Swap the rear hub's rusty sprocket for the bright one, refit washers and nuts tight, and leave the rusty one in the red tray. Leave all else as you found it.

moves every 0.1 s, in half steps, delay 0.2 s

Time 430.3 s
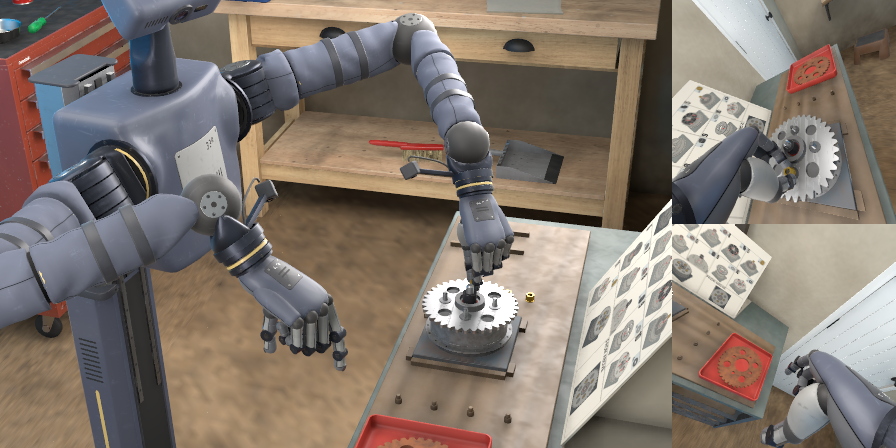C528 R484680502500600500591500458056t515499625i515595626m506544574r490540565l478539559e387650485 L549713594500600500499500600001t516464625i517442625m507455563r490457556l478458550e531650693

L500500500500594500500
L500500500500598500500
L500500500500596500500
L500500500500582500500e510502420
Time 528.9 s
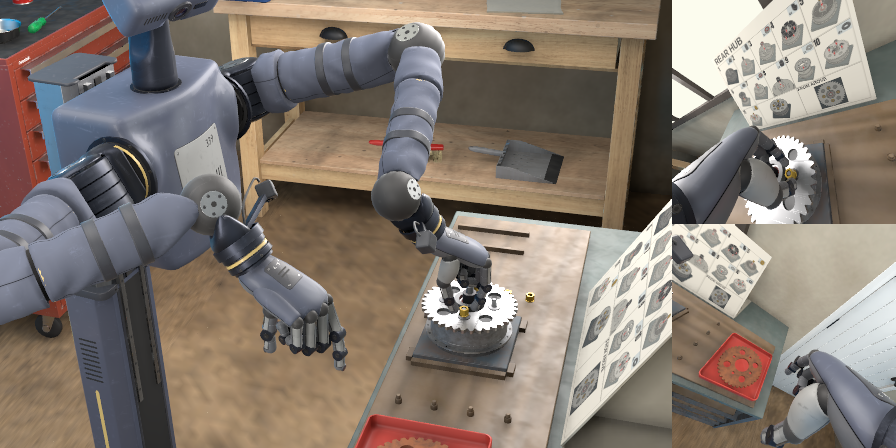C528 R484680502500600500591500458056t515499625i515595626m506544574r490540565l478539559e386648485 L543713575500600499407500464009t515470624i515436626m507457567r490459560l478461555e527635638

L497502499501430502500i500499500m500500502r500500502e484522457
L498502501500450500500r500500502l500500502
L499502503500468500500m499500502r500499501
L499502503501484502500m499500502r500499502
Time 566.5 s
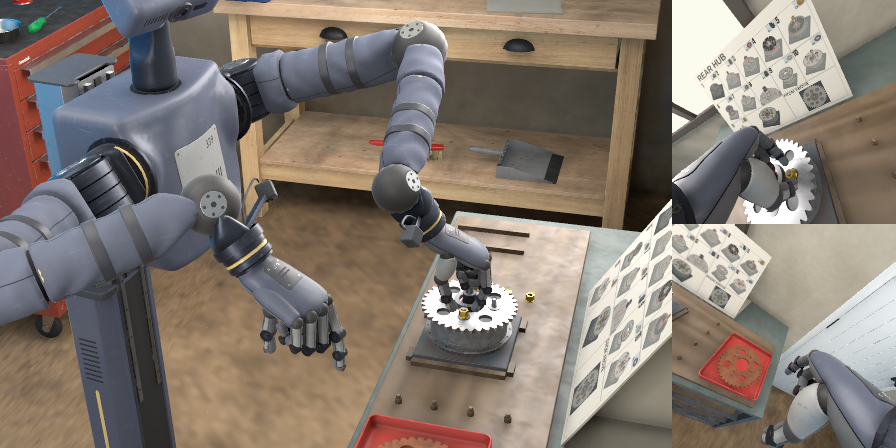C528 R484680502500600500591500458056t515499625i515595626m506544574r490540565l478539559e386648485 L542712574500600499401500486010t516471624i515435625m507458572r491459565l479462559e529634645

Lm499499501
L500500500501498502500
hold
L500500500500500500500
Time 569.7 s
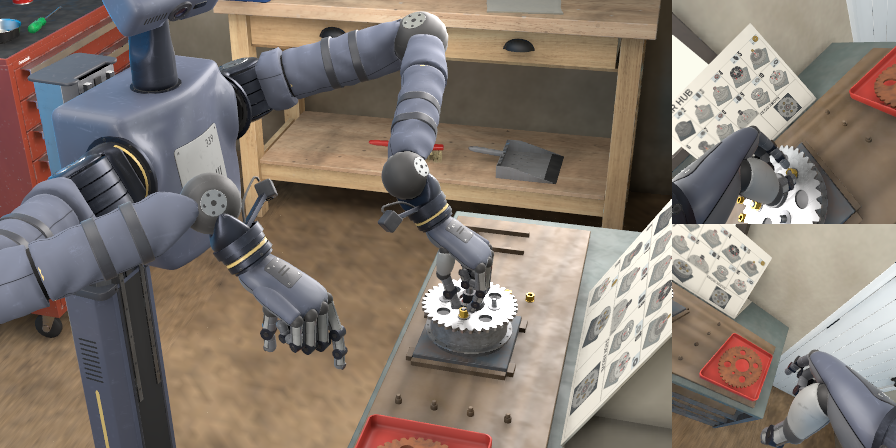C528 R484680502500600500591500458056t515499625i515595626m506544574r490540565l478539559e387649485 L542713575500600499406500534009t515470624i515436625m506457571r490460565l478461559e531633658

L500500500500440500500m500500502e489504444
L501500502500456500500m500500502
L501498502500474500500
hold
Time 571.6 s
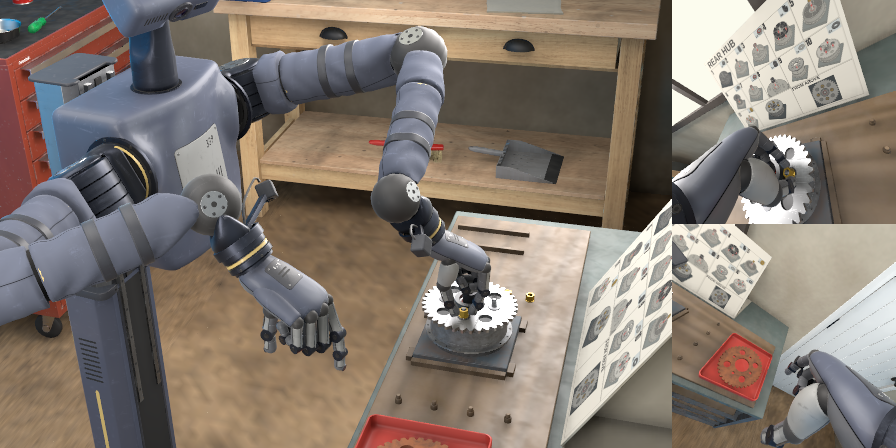C528 R484680502500600500591500458056t515499625i515595626m506544574r490540565l478539559e386648485 L542714575500600500401500489003t515467624i516441626m506457574r490460566l478461559e530635646

L498500501500528500500t503476490i505525488m500500497r500500497l501500497
L498500501500544500500t504466484i507533481e506492534
L498498501500556500500t504468485i507532482m500500497r500500497
L498498501500562500500i507532482m500500497r500500497l501500498
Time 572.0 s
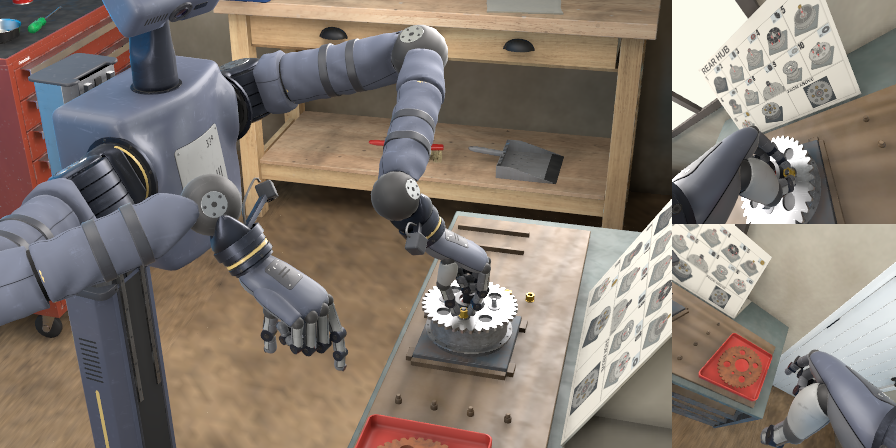C528 R484680502500600500591500458056t515499625i515595626m506544574r490540565l478539559e386648485 L542715575500600500400500509000t516465623i516443625m506457572r490460564l479461557e531634651

L499498498500562500500t501469485m500500497l501500498e507500553
L499498498500552500500m500500497r500500497l500500498
L497498499498536501500t497469485m500500497r500499497l500500498
L497498497498520501500
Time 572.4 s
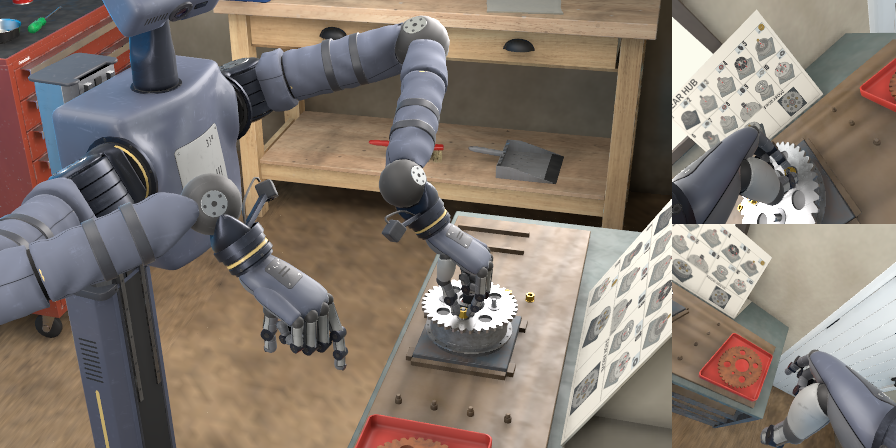C528 R484680502500600500591500458056t515499625i515595626m506544574r490540565l478539559e386648485 L543714575500600501411500546000t521464624i516443625m506456569r490460561l479461555e532634661

Lt494470485i507533481m500500497r500499497l500499498
hold
hold
L497492497t496484494i503518492
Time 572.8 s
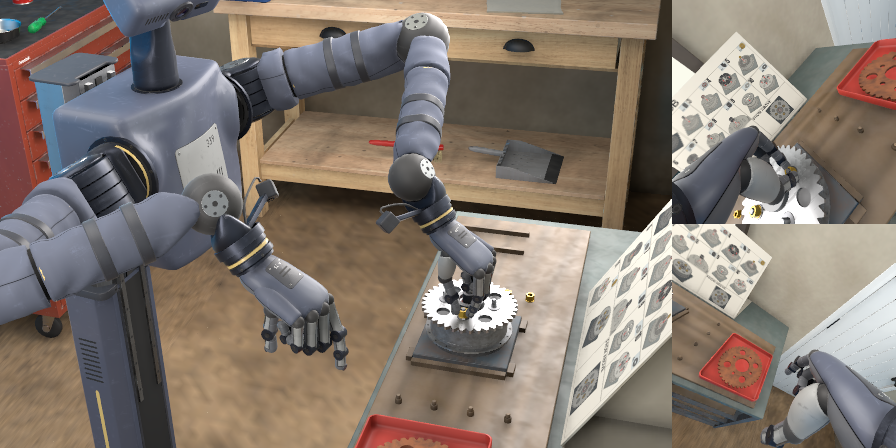C528 R484680502500600500591500458056t515499625i515595626m506544574r490540565l478539559e386648485 L543715575500600500418500557000t522464623i516443625m506456565r490459557l478460552e532635664

L497486497t501500500i500501500m500500501r500500501l500501501
L497486497t500502500i500499500
L497488497500494500500t500503500i500498500e497490493
L498496501501472502500t500504500i500497500e495492474
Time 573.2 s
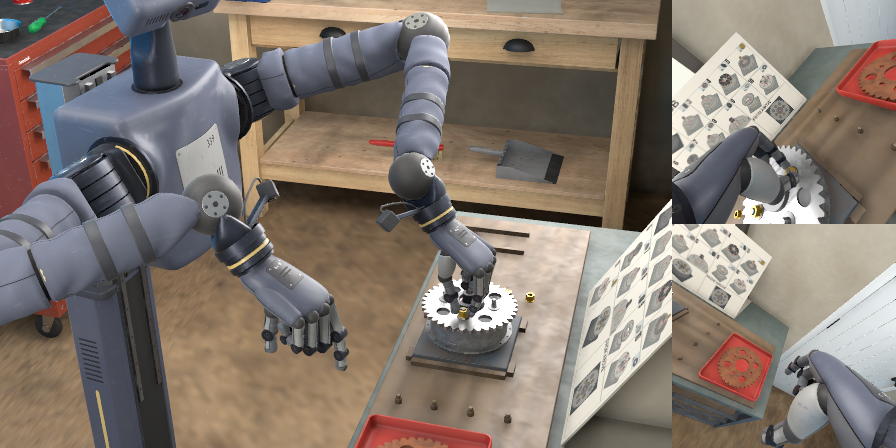C528 R484680502500600500591500458056t515499625i515595626m506544574r490540565l478539559e386648485 L542713575500600500418500557001t522465623i516441626m507456566r490459558l478460553e532634664

L503500501500448500500t498505500i499494499m500500502r500500502l501500502
L503502501500434500500t496504501m500502504r500502503l501501502
L500502500500434500500t495503501m500502504r500502503l501501503e489498439
L500500500502448499500t496501501m500501504r500502503
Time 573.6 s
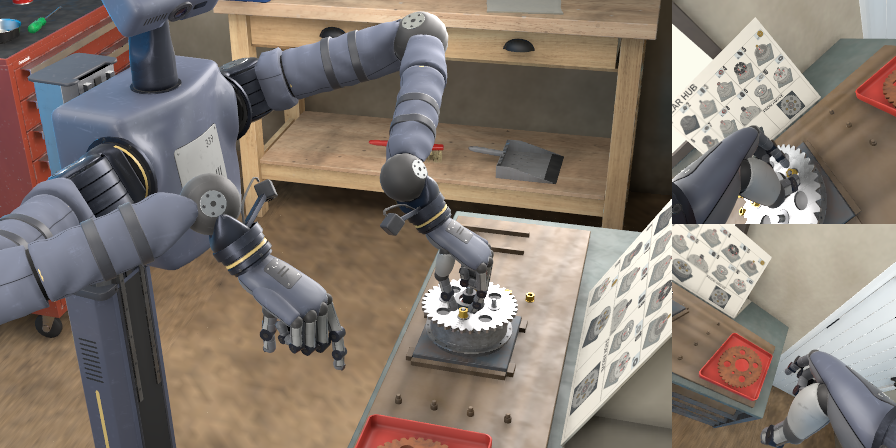C528 R484680502500600500591500458056t515499625i515595626m506544574r490540565l478539559e386648485 L542713575500600500402500522009t519470624i515436625m507457569r490460560l479461555e531633656

L498498501502466499500t497500500i500500501r500500502l500500502
L498500501500482500500t498500500m500500502r500500502l500500502
Lm500499502r500500502
Lr500500502l500500502
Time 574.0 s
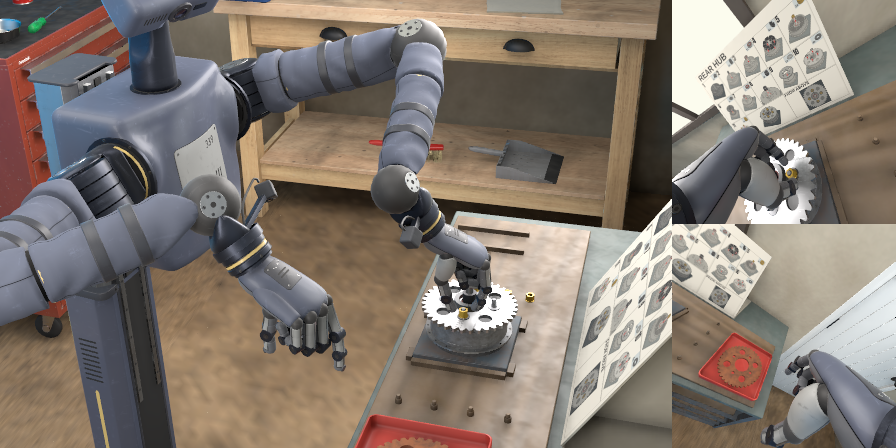C528 R484680502500600500591500458056t515499625i515595626m506544574r490540565l478539559e386649485 L542712575500600500400500500009t516471624i515435626m507458571r490461563l479462557e530633649

hold
Li500499500m499499502r500499501
L500496500r500499501l500499501
L501490502
L501476502500498500500
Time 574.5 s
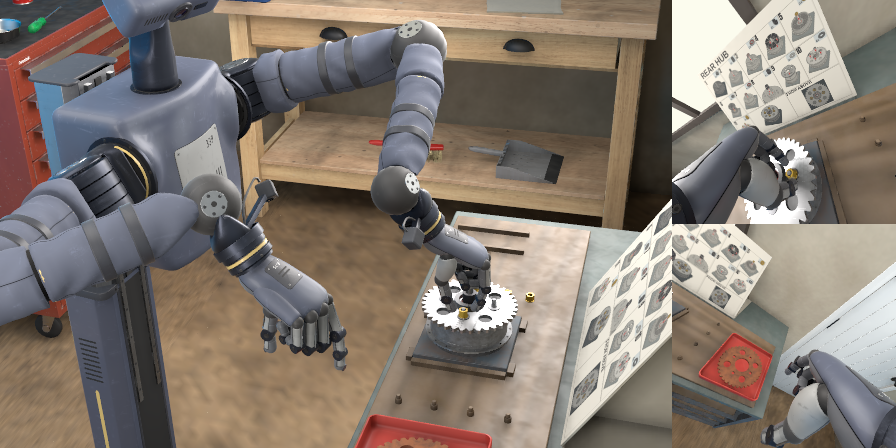C528 R484680502500600500591500458056t515499625i515595626m506544574r490540565l478539559e386649485 L542713575500600500400500500010t516471625i515435626m506457574r490461565l479462559e530633649

L502466504500496500500
L509462516500490500500
L518464532500482500500
L531476552500474500500e501484532
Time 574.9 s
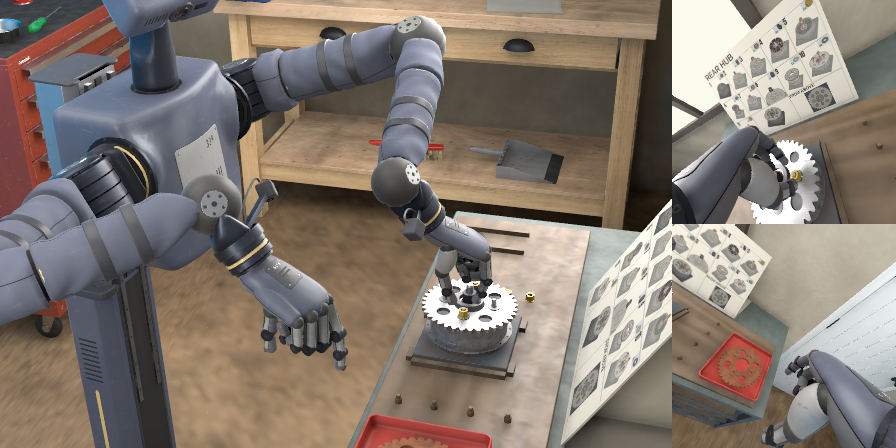C528 R484680502500600500591500458056t515499625i515595626m506544574r490540565l478539559e386649485 L543706576500600500400500496011t516471625i515434626m506457574r490460566l478461560e529630651

L542490569500468500500e503490542
L550500581500460500500e506500545
L551502585501454502500e506504545
L553508584500452500500e506508541
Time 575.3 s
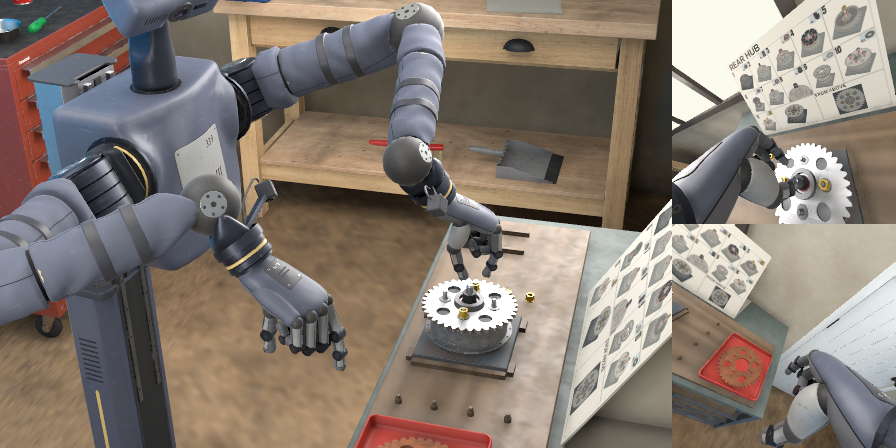C528 R484680502500600500591500458056t515499625i515595626m506544574r490540565l478539559e386649485 L550703588500600499403500476011t516471625i515434626m506457574r490460566l478461560e530628660

L550518581502454499500e506514534
L543538571502454499500e508522523
L537558561500456500500
L529574548500458500500
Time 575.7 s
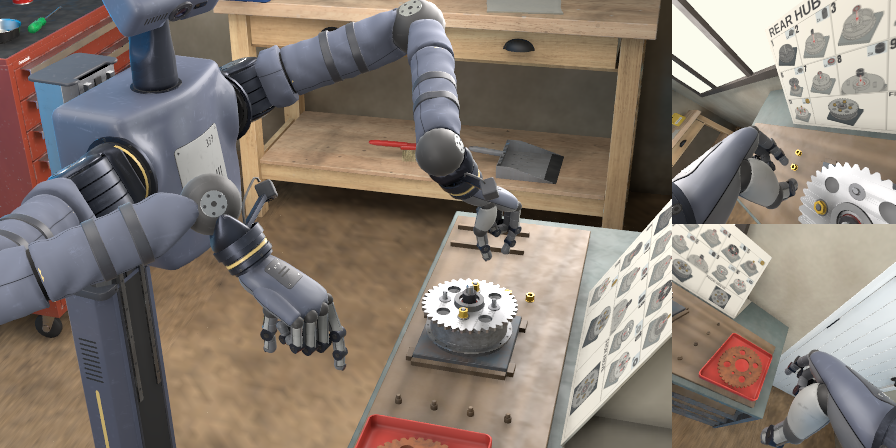C528 R484680502500600500591500458056t515499625i515595626m506544574r490540565l478539559e386649485 L561706606500600500417500444011t516471625i515434626m506457574r490460566l478461560e531631667

L522582536502462499500
L513576521502472499500
L506562508500482500500
L502540504500490500500e503520486
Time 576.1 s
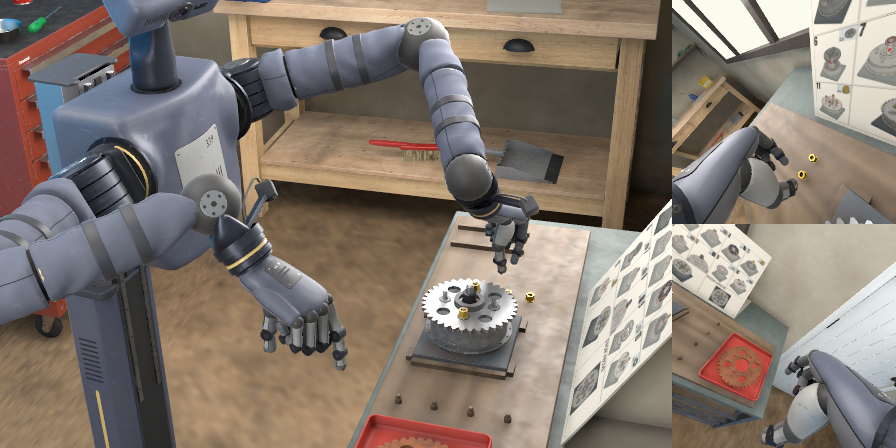C528 R484680502500600500591500458056t515499625i515595626m506544574r490540565l478539559e386649485 L567722616500600500438500422011t516471625i515434626m506457574r490460566l478461560e534642666

L499520503
L498506501
hold
hold
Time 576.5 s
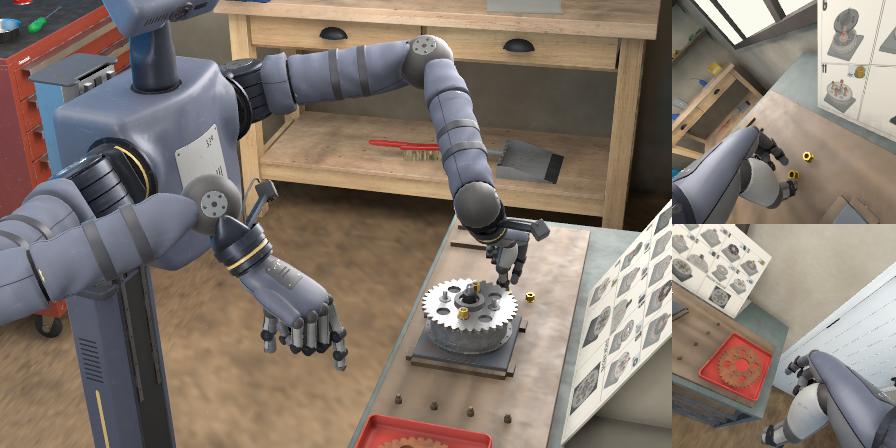C528 R484680502500600500591500458056t515499625i515595626m506544574r490540565l478539559e386649485 L567730616500600500443500418011t516471625i515434626m506457574r490460566l478461560e534645664

hold
L499500498
hold
hold
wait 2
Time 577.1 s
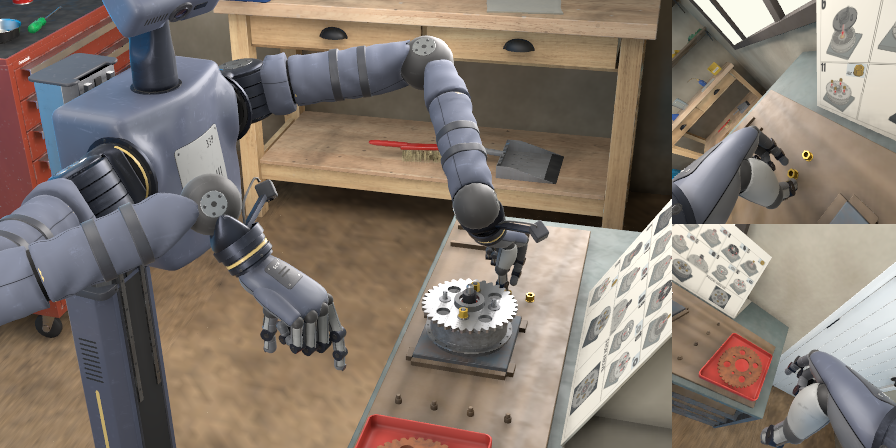C528 R484680502500600500591500458056t515499625i515595626m506544574r490540565l478539559e386649485 L567730616500600500442500418011t516471625i515434626m506457574r490460566l478461560e534645664

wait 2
L500502500
L499506503
L499512503
L499516503
L501514502500498500500
L501510502
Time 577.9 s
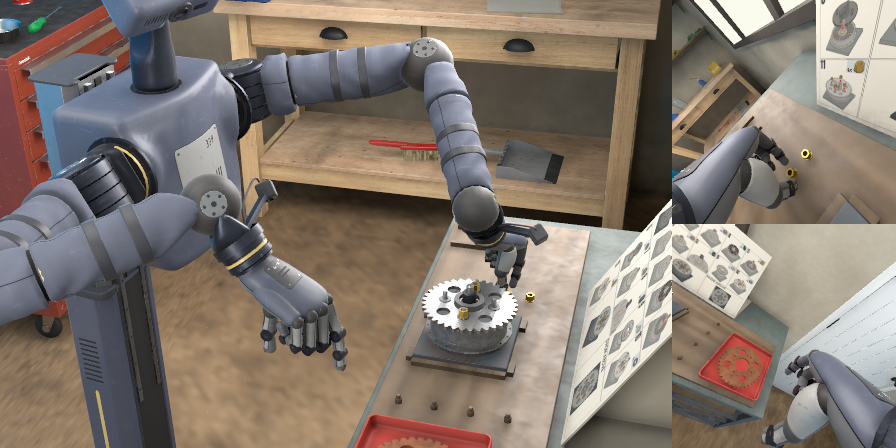C528 R484680502500600500591500458056t515499625i515595626m506544574r490540565l478539559e386649485 L567733616500600500443500418011t516471625i515434626m506457574r490460566l478461560e535647664

hold
L500502500
hold
hold
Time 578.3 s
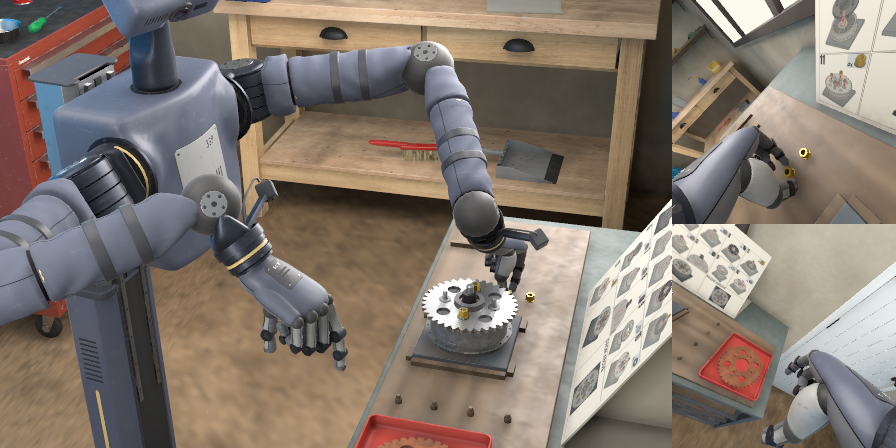C528 R484680502500600500591500458056t515499625i515595626m506544574r490540565l478539559e386649485 L567734617500600500443500418011t516471625i515434626m506457574r490460566l478461560e535648664

Lt499495500i500506500
Li500507500
Lt500495500i501508500
Lt500495500i501509499
Lt500495500i501508499
Lt500498499i500505498
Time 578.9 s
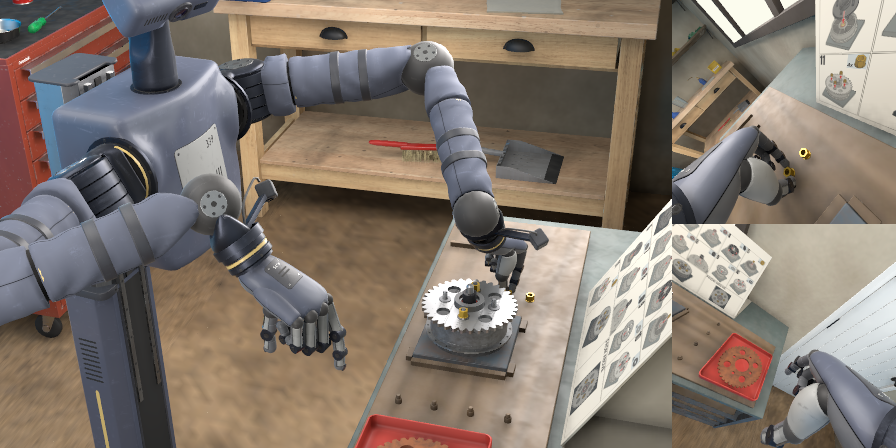C528 R484680502500600500591500458056t515499625i515595626m506544574r490540565l478539559e386649485 L567733617500600500443500418003t515466625i516440626m506456574r490460566l478461560e535648664

Lt501492497i502510496m500500498r500500499l501500499
Lt502487495i503515494m501500497r500500497l501500497
Lt502484495i503515495
Lt502484495i502514495m500500497r500500497l501500497
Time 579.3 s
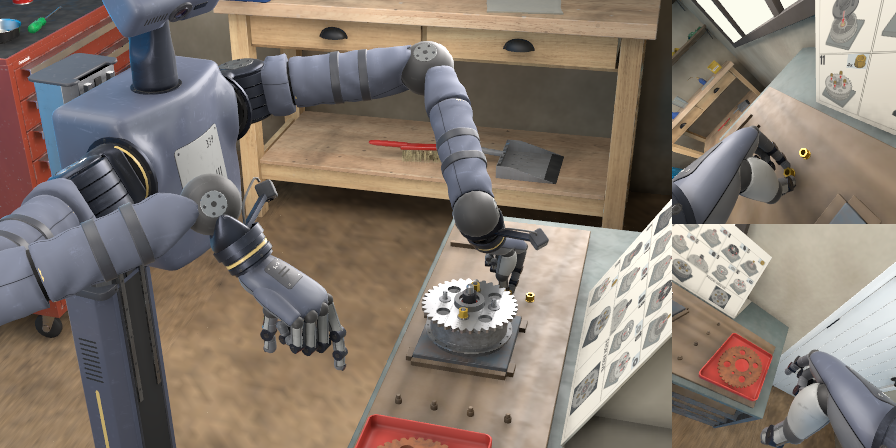C528 R484680502500600500591500458056t515499625i515595626m506544574r490540565l478539559e386649485 L567734617500600500443500418001t515466624i516443625m506456573r490460565l479461559e535648664

Lt502485495m500500497r500500497l500500498
Lm500500497l500500498
Lm500500497r500500497l500500498
L500498500
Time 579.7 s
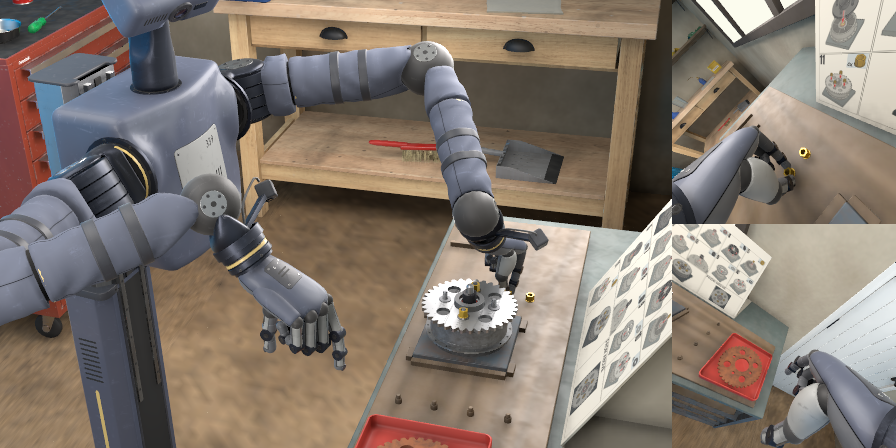C528 R484680502500600500591500458056t515499625i515595626m506544574r490540565l478539559e386649485 L567734616500600500443500418001t515465624i516443626m506456570r490460561l479461556e535648664

L500494500m500500497r500499497l500499498
L500488500
L500474500m500500497l500499498
L497458497500496500500m500500497r499499499l500499498
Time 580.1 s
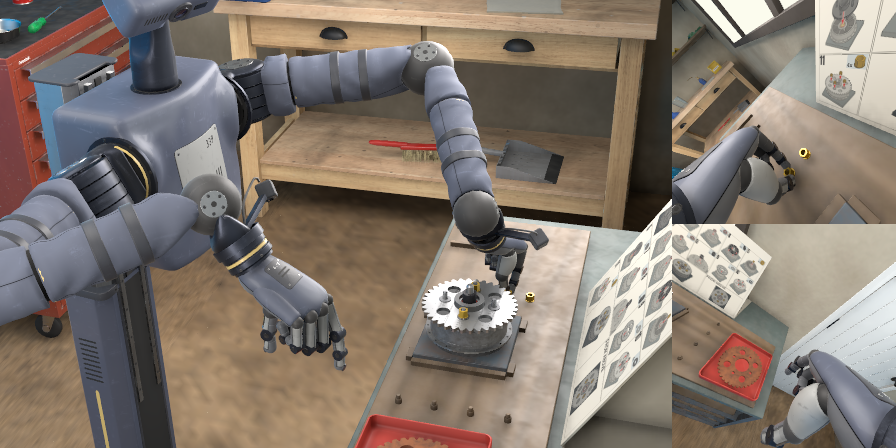C528 R484680502500600500591500458056t515499625i515595626m506544574r490540565l478539559e386649485 L567732616500600500443500418001t515465624i516443626m506456566r491460558l479460553e535647664

L490438491500490500500e495466498
L482422484500484500500e492458492
L472416475500480500500m500499499r500499499l500499499e491460484
L464420467500476500500e490466472
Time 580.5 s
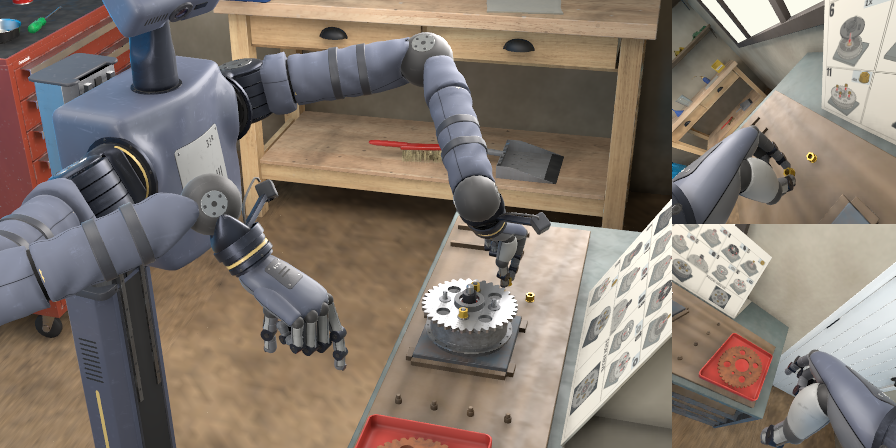C528 R484680502500600500591500458056t515499625i515595626m506544574r490540565l478539559e386648485 L566722615500600500448500415001t515465624i516443626m507456564r490459557l478459551e534640664

L456434458501474502500e488470457
L446450449501472502500e481462441
L438468441500472500500e476460428
L434484437500474500500e473470427
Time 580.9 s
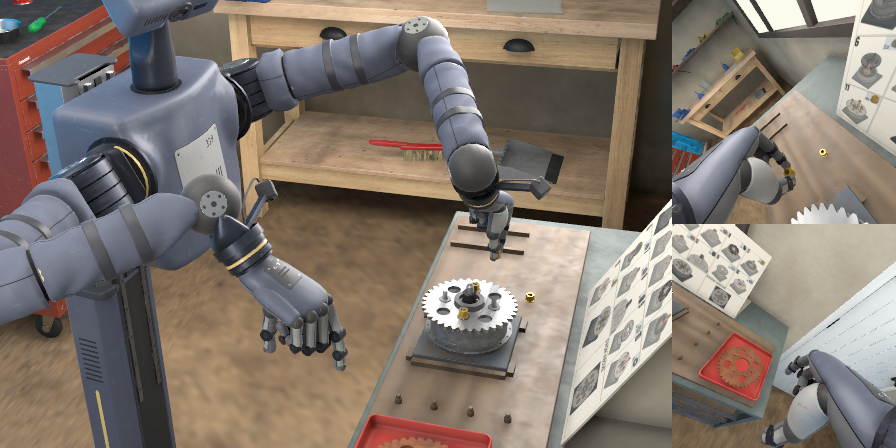C528 R484680502500600500591500458056t515499625i515595626m506544574r490540565l478539559e386649485 L557706607500600500464500407001t515465624i516443626m507455563r490458556l478458551e531632655

L432494437501476502500e477490430
L438500441500478500500
L450514454500484500500
L464524467498490501500e481498456
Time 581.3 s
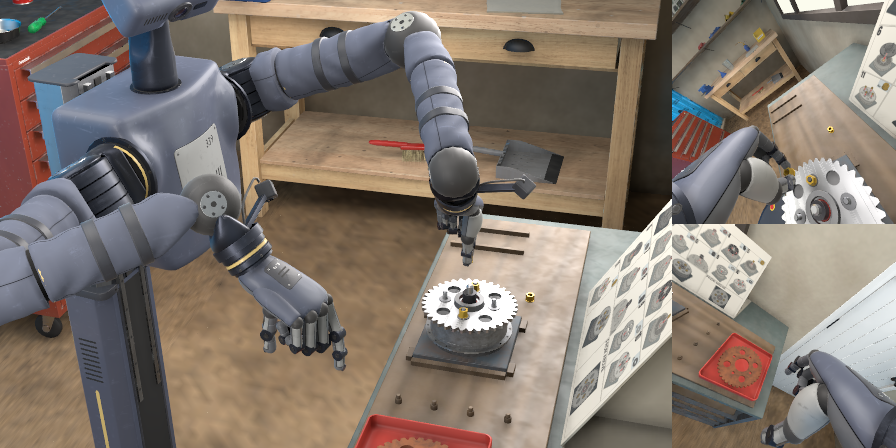C528 R483680502500600500591500458056t515499625i515595626m506544574r490540565l478539559e386649485 L543703594500600500483500402001t515465624i516443626m507455563r490458556l478458551e526629640

L481530482499494503500e480490463
L493526494500496500500e487494479
L497518499e496502491
L501510502e499502498
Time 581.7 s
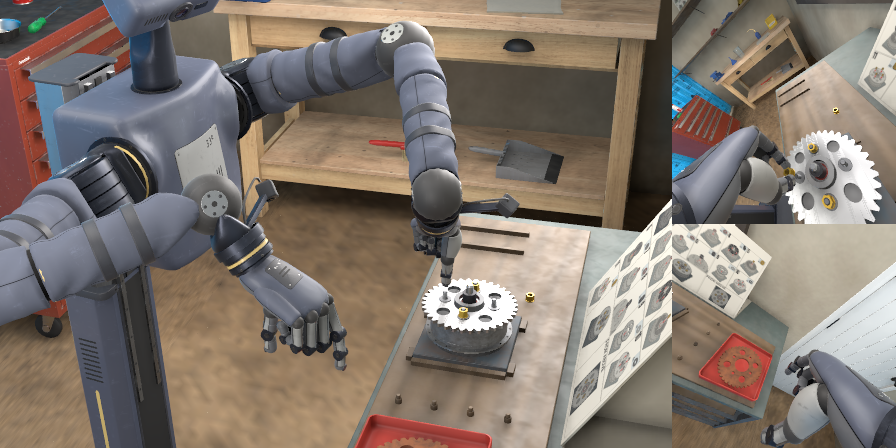C528 R484680502500600500591500458056t515499625i515595626m506544574r490540565l478539559e386649485 L536709587500600500490500400001t515465624i516443626m507455563r490458556l478458551e522629632

hold
hold
hold
hold
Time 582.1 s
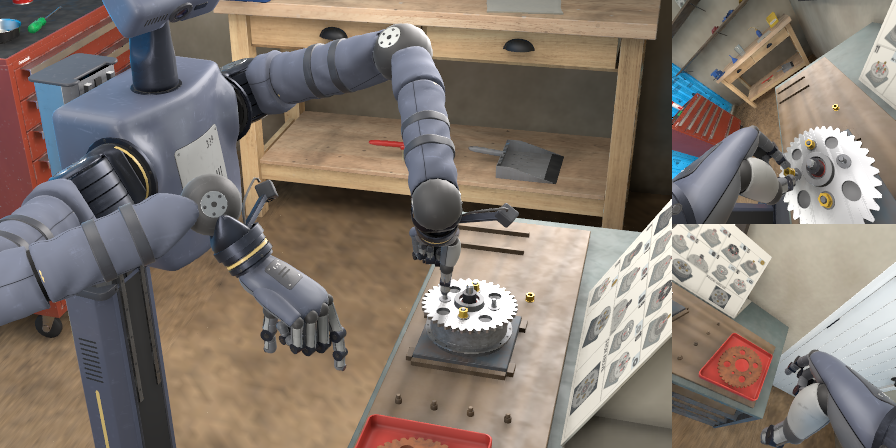C528 R484680502500600500591500458056t515499625i515595626m506544574r490540565l478539559e386649485 L536710587500600500490500400001t515465624i516443626m507455563r490458556l478458551e522629632

L500500500
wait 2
L501502502
L501504502
L501506502
L501508502
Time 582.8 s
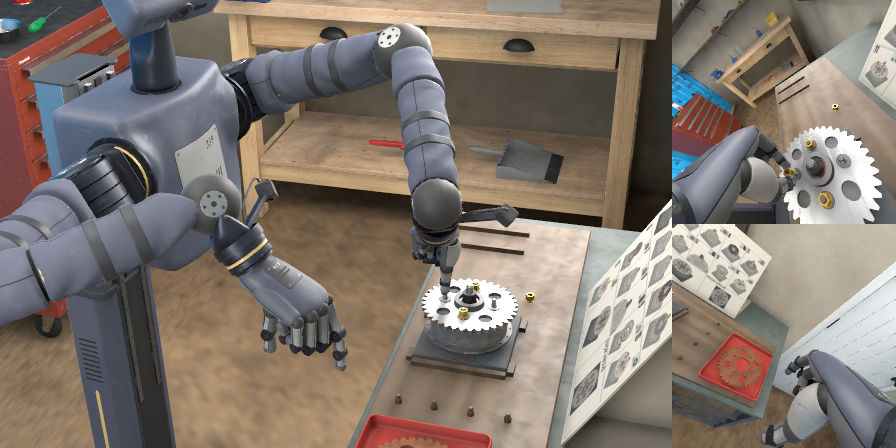C528 R484680502500600500591500458056t515499625i515595626m506544574r490540565l478539559e386649485 L536710587500600500490500400001t515465624i516443626m507455563r490458556l478458551e522630632

L499510503
L498510501e498500496
L500508500e498498494
L500506500500504500500t503485495r500499500e498498496
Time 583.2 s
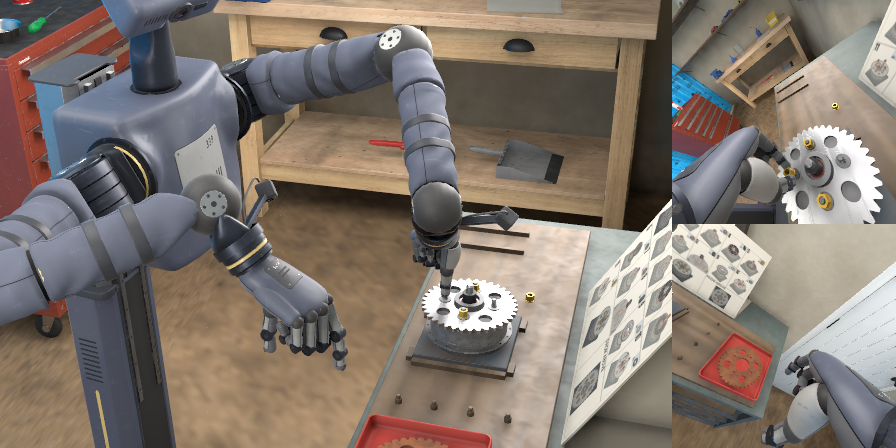C528 R484680502500600500591500458056t515499625i515595626m506544574r490540565l478539559e386649485 L536712588500600500490500400001t515465624i516443626m507455563r490458556l478458551e522630632

L500504500500522500500e499494503
L500500500500544500500
L500500500498566501500e505486522
L500502500498584501500e516496539
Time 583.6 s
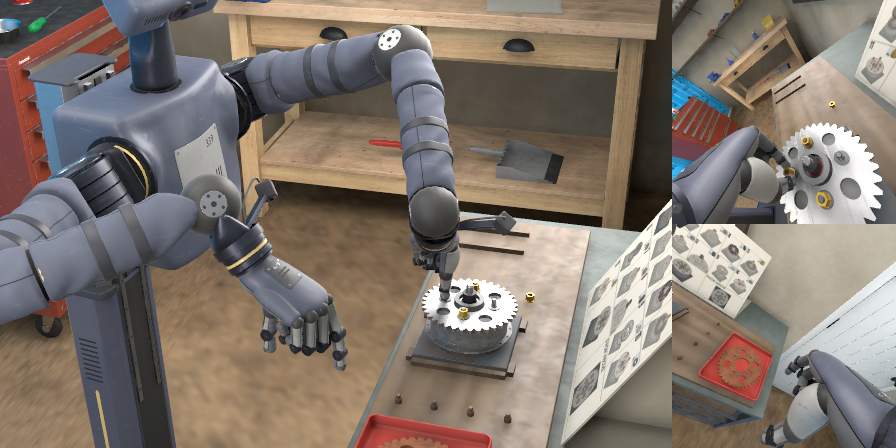C528 R484680502500600500591500458056t515499625i515595626m506544574r490540565l478539559e386648485 L536713588500600500474500404001t516465624i516442626m507455563r490457556l478458551e522629632

L500502500500596500500e526506556
L500500500500600500500e531516567
L502500499500602500500
L502500499500602500500
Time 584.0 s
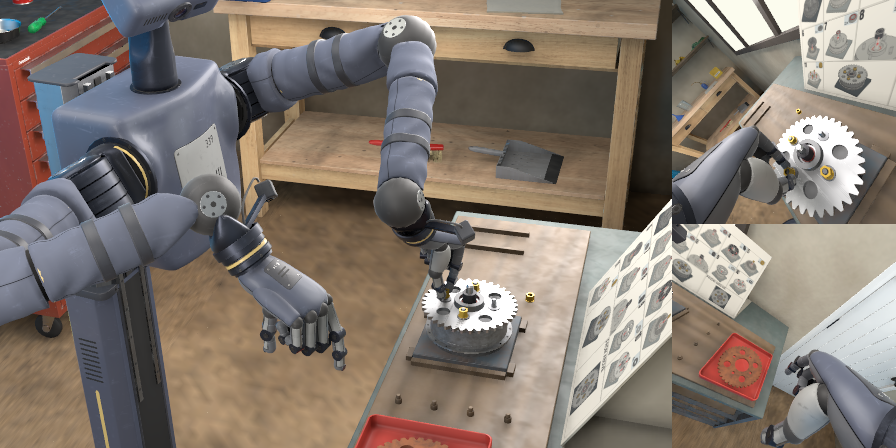C528 R484680502500600500591500458056t515499625i515595626m506544574r490540565l478539559e386649485 L536713588500600500424500435001t516465624i516442626m507455563r490457556l478458551e527629644

L500500500499600498500e509482579
L499500498498600501500
L500500500498602501500e506500591
L500500500498602501500
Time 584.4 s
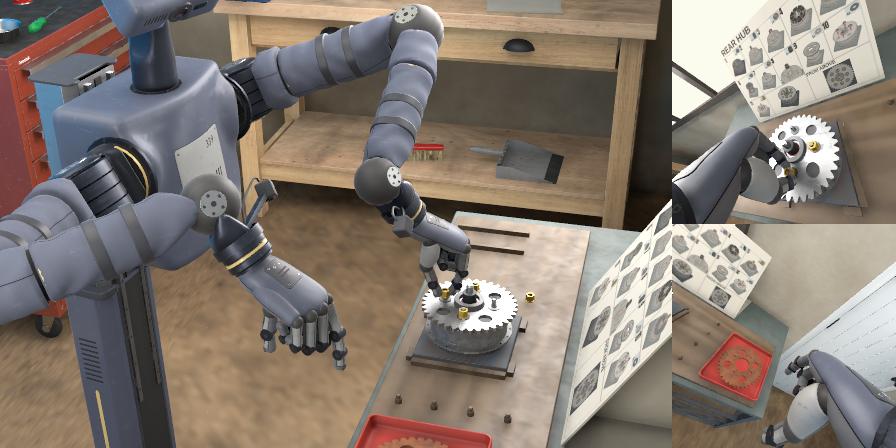C528 R484680502500600500591499458056t515499625i515595626m506544574r490540565l478539559e386649485 L536713588500600500401500515001t516465624i516442626m507455563r490457556l478458551e530627661

L498500501500602500500e496502584
L498500501500598500500
L498500501498578501500e490486537
L498500501498556501500t500486495
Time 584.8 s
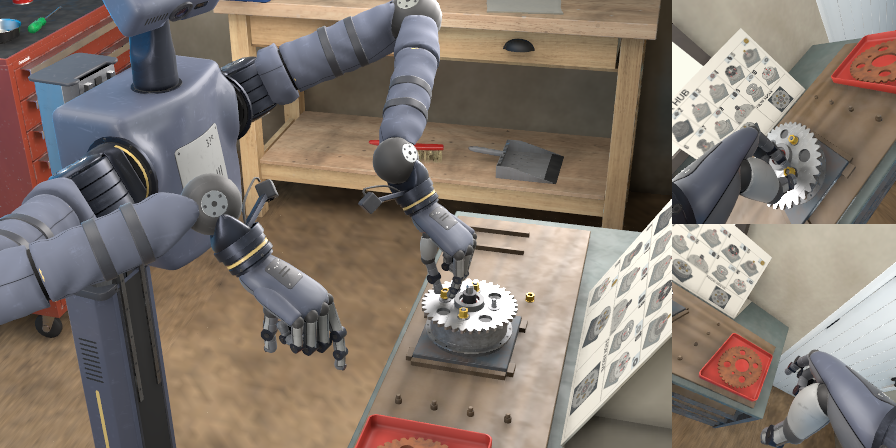C528 R484680502500600500591500458056t515499625i515595626m506544574r490540565l478539559e386649485 L536713588500600501439499579001t516464624i516442626m507455563r490457556l478458551e529627678

L498500501501546502500
L500500500501544502500
L500500500500542500500e508526514
L500500500500544500500e520568537
